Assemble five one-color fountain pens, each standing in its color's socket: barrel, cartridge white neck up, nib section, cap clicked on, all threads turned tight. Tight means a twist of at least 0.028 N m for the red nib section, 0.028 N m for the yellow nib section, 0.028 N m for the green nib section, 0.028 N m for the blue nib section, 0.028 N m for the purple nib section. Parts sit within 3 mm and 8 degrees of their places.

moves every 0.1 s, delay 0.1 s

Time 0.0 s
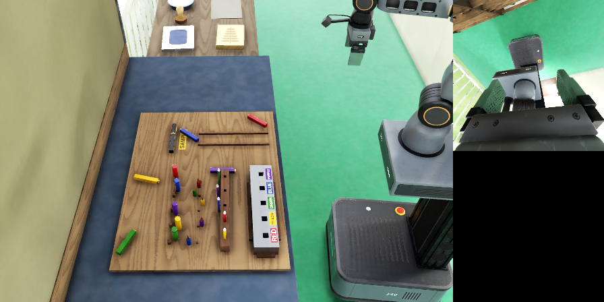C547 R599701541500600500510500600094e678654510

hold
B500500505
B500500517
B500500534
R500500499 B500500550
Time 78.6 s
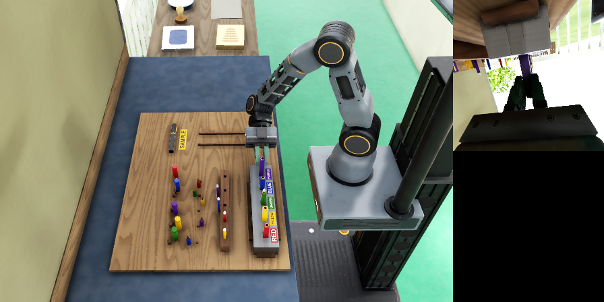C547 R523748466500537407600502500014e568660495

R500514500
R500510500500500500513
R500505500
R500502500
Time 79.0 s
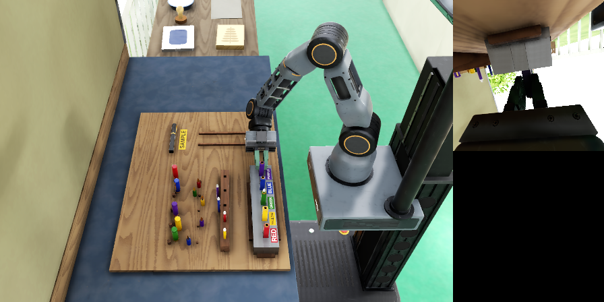C547 R523754466500537407600502500014e565663496

hold
hold
hold
hold
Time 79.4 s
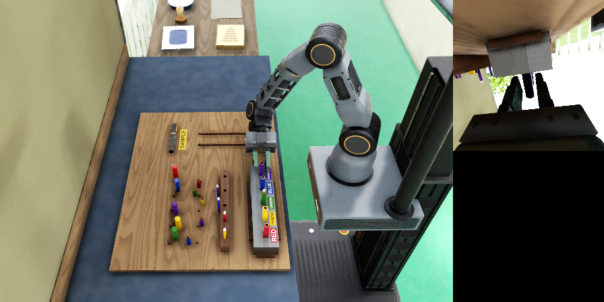C547 R523754466500537407600502500027e565663496

hold
hold
hold
hold
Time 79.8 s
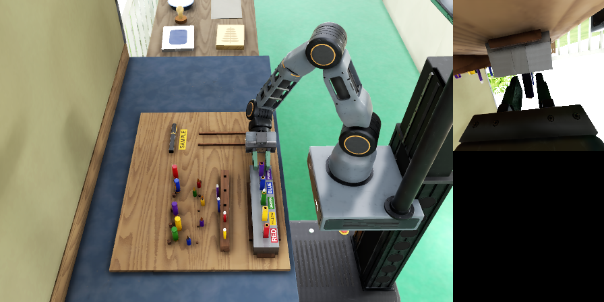C547 R523754466500537407600502500027e565663496

R500486500
R500472500
R501467500
R498469499501499500500
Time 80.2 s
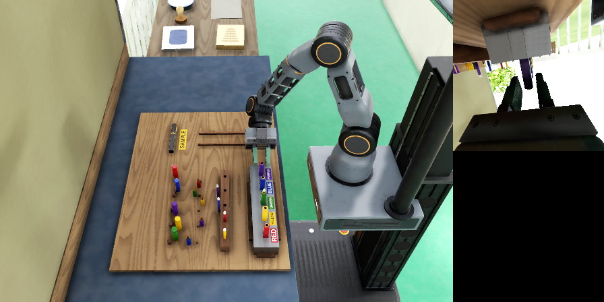C547 R523746466500537407600502500027e572659493

R489479496503494500500
R482490493506487500500
R478499493511478502500
R480502494514472504500
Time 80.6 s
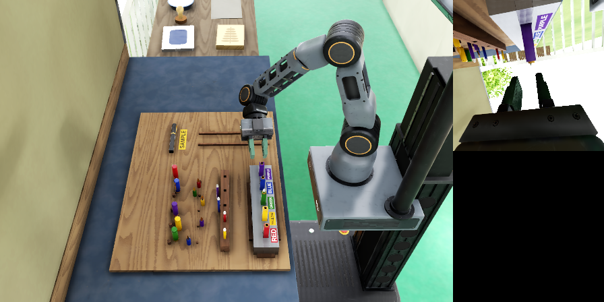C547 R518738464512544411599502515027e570659490

R481504495515469506500
R481505496515468507500
R480506496514468509500
R480506496512469511500
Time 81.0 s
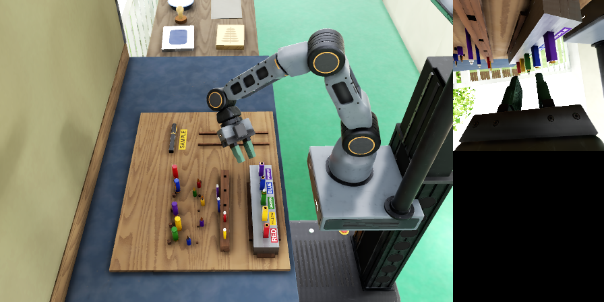C547 R509740462544565438581502559027e559665485

R479506496511469512500
R478506497510469513500
R477507496508469515500
R477507496506468516500
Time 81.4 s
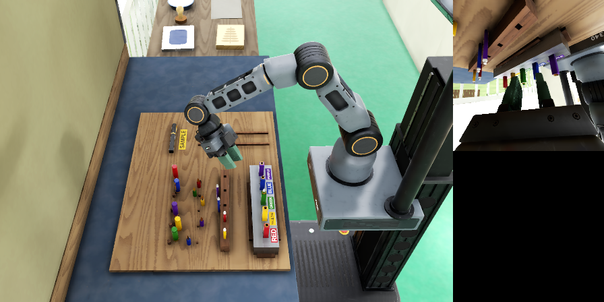C547 R500743461552581473544501590027e552669478

R477507496504468516500
R475507495502469516500
R475507495500469517500
R475508494499469517500
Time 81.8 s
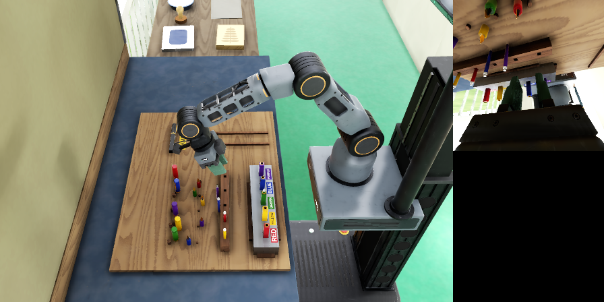C547 R489746459536593500497502600027e550671473

R475508493497469516500
R475509492495469516500
R474512492493469515500
R475514491492472513500
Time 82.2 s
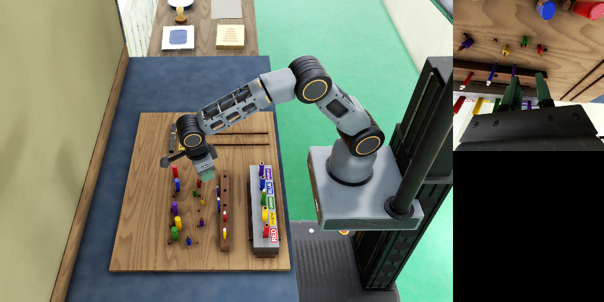C547 R478750455511599506451500587027e550671471

R481516493494482508500
R489516496497492503500
R495510499
hold
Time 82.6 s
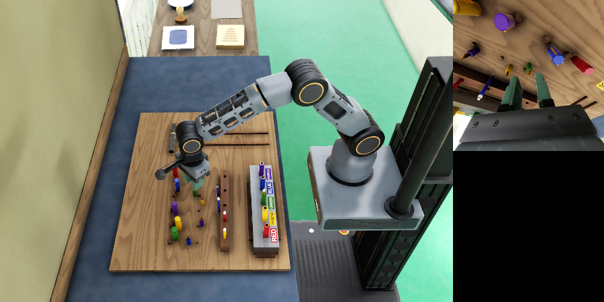C547 R471757453501600500432500573027e547674470

hold
hold
hold
R499507500500500501500
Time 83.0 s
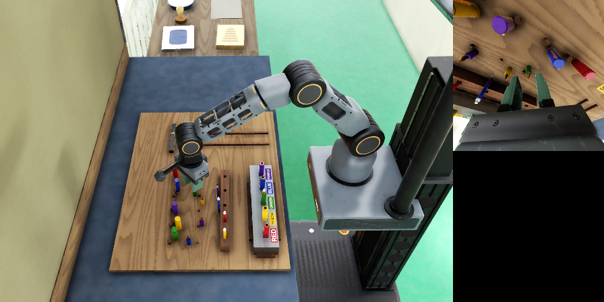C547 R471757453500600500432500573027e547674470

R498514500
R498519500
R499519500
R500515500
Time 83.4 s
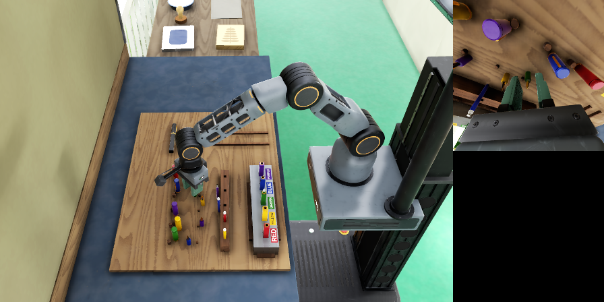C547 R470764453500600500432500573027e545677470

R501511500
R500506500
R500502500
hold
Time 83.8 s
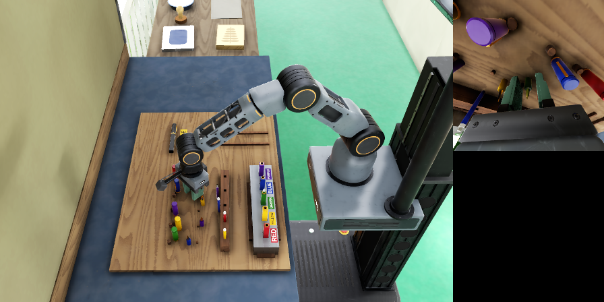C547 R470767453500600500432500573027e544678469

R500499500500500500481
hold
hold
hold
hold
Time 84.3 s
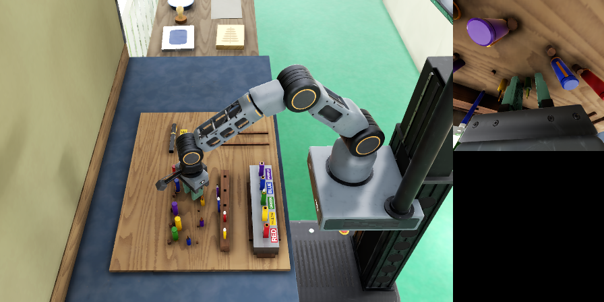C547 R470767453500600500432500573017e544678469

hold
hold
R500500500500500500496
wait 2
R502489500500497500500
R504477499500492500500
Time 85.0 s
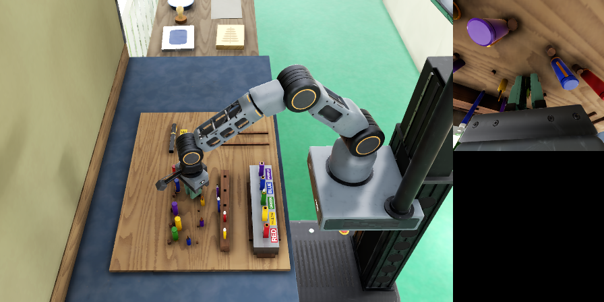C547 R470767453500600500432500573012e545677470

R509470498500482500500
R513470496500472500500
R517473495500467500500
R520477495500466500500
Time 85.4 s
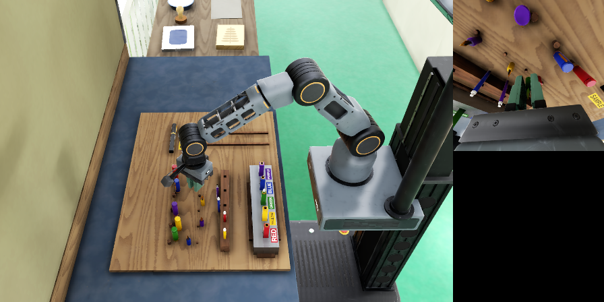C547 R474754452499600500412499548012e552670470

R522480494500466499500
R523482494500466499500
R524484493500466500500
R526485493500467500500
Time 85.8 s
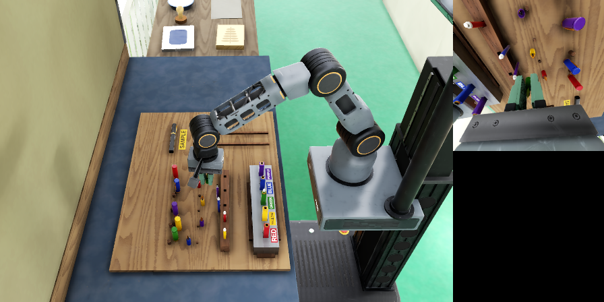C547 R484745449500600499400500498012e562664471

R527486493500467500500
R526488493500466499500
R527489493500466499500
R527490493500466500500
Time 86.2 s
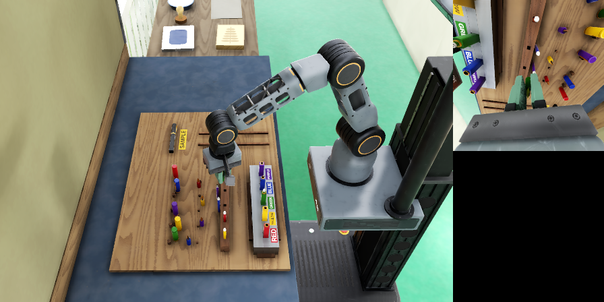C547 R496740446500600499414500449012e572659472

R528491492500466500500
R528493492500467500500
R528494492500467500500
R529494492500467500500
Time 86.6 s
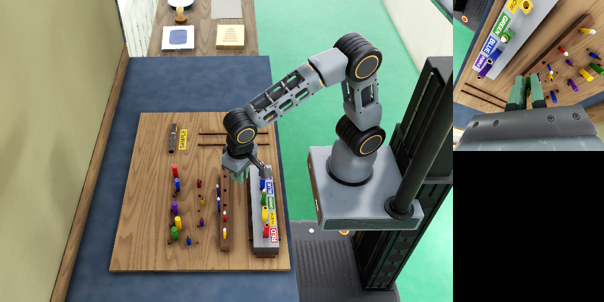C547 R508736442500600500450500414012e582655475

R531496492501471499500
R531500492500477499500
R523504494500486500500
R513507497500494500500
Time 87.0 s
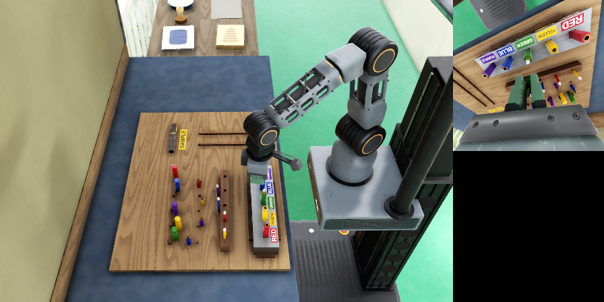C547 R521735438500600500488500401012e591654477

R505506499
hold
hold
hold
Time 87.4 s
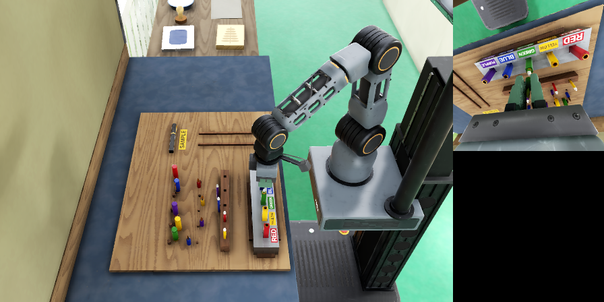C547 R523737438500600500490500400012e591654477

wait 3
R500505499
R501510499
R501512499
R500511500
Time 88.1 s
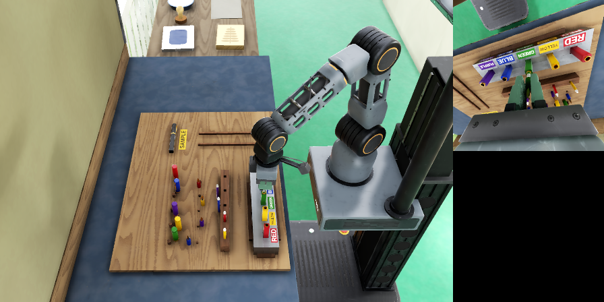C547 R523740437501600500490500400012e590654477

R500510500
R500508500
R500505500
R500502500
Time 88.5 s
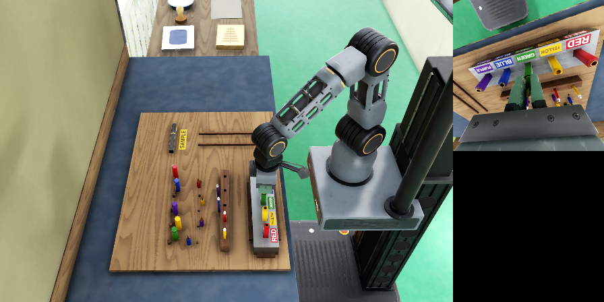C547 R523743437501600500490500400012e588654476

hold
hold
R500501499500525500500
R499502499500550500500
R499502499500559500500
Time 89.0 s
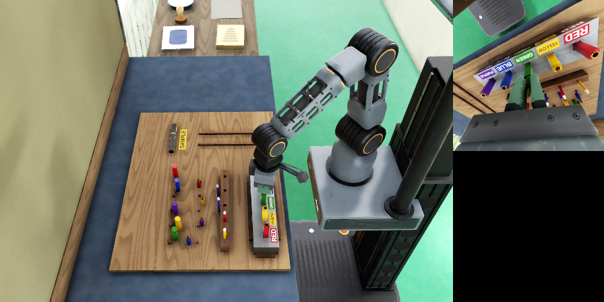C547 R523743437500600500456500410012e588654476

R499502499500560500500
R499502499500560500500
R499502500500560500500
R499502500500560500500
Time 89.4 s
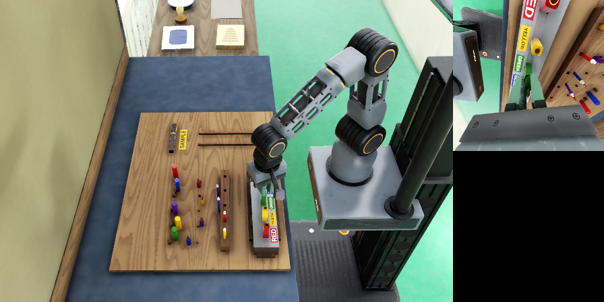C547 R523743437500600500402500479012e588654476

R498502500500560500500
R498502500500560500500
R499502501499560500500
R499502501499560500500
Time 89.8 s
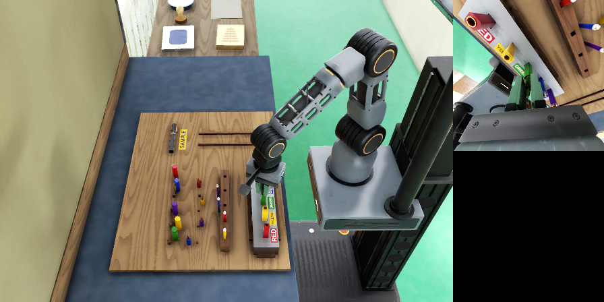C547 R522744437500600500422499563012e588654475

R499502501500560500500
R499502501500560500500
R500502501499560500500
R500502501499560500500
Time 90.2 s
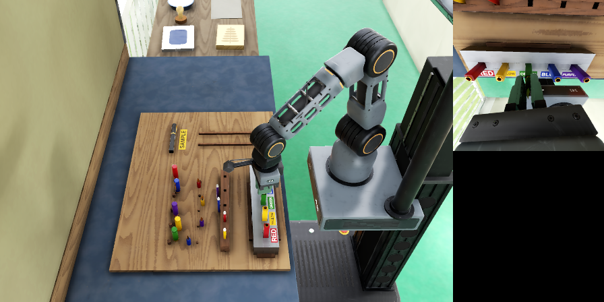C547 R522744438500600501500499600012e588654475

R500502501499560500500
R500502501500560500500
R501502501500560500500
R501502500500560500500
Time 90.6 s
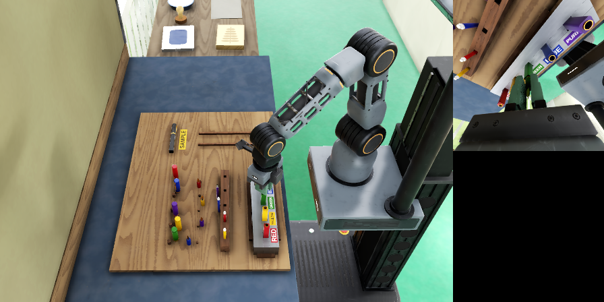C547 R522744438500600501578499562012e588654476

R501502500500560500500
R501502500500560500500
R501502500499556501510
R501502500499536501507
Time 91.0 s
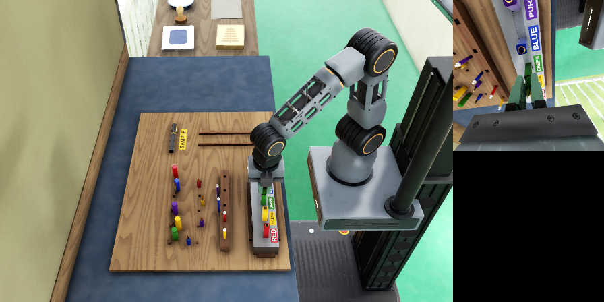C547 R523744438500600500598500480012e588654476

R500502500500513500500
hold
hold
hold
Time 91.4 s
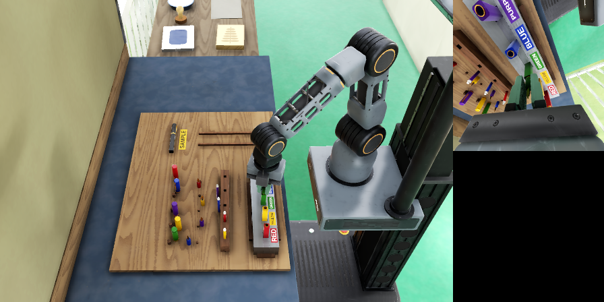C547 R523744438501600500595500469012e588654476

hold
hold
R500500500500496500500
R500499500500475500500
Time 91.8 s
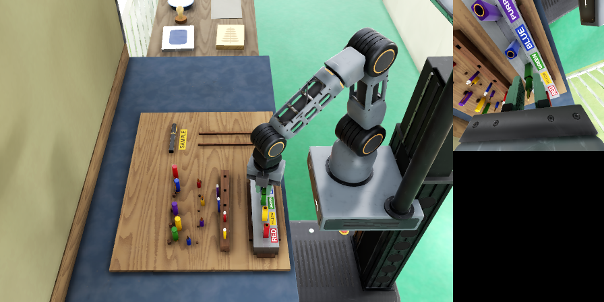C547 R523744438501600500596500471019e588654476

R500500500500453500500
R500500500500443500500
R500500500500441500500
R500500500500441500500
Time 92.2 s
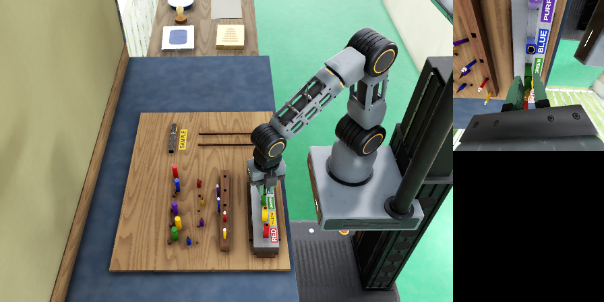C547 R523744438500600501588499547019e588654476

R500500500500441500500
R500500500500441500500
R500501500500440500500
R500501500500440500500
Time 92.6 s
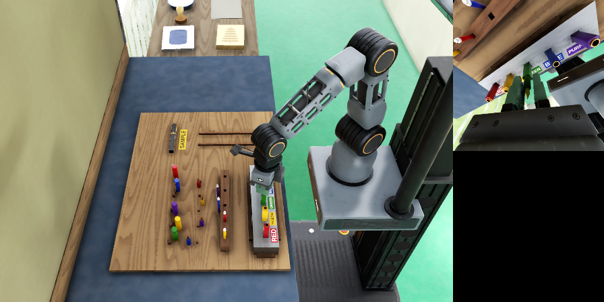C547 R523744438500600500518500598019e588654476

R500500500500441500500
R500500500500441500500
R500500500500441500500
R500500499500441500500
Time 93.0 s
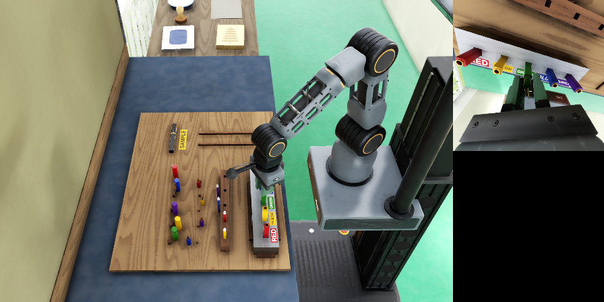C547 R523744438500600500435500576019e588654476

R500500499500440500500
R500500500500440500500
R499500500500441500500
R500500500500441500500
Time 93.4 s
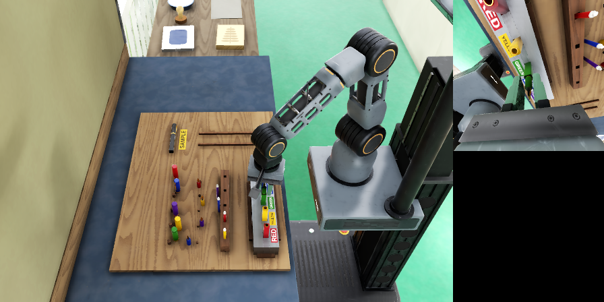C547 R523744438500600500400500496019e588654476

R500501500501441500500
R500501500500441500500
R500500500500440500500
R500500500500440501500
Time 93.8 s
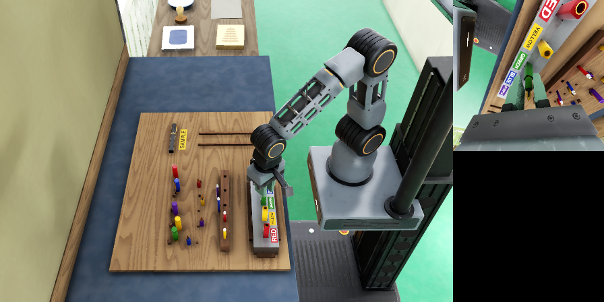C547 R523745438500600500441500420019e588654475

R500500500500445500490
R500500500500466500500
R500500500500488500500
hold
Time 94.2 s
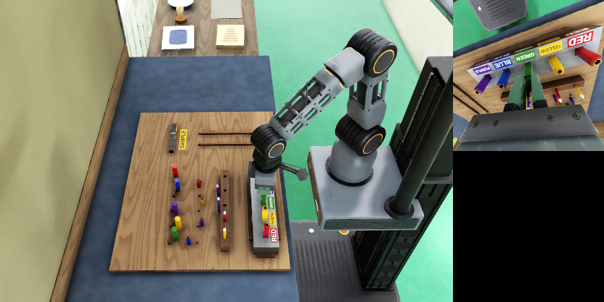C547 R523745438500600500490500401012e588654476

R500500500500500500500
hold
R500500500500500500496
hold
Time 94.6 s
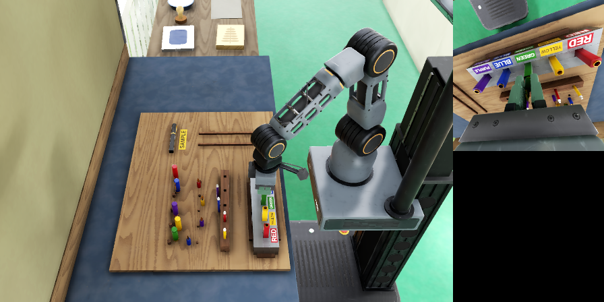C547 R523745438500600500490500400012e588654475

hold
hold
hold
R500500500500525500500
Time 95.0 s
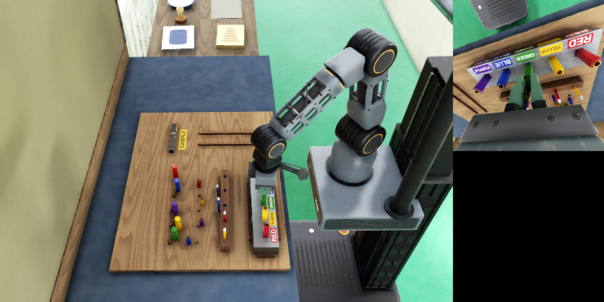C547 R523745438500600500490500400012e588654475

R500500500500550500500
R500500500500559500500
R500500500500559500500
R500500500500559500500
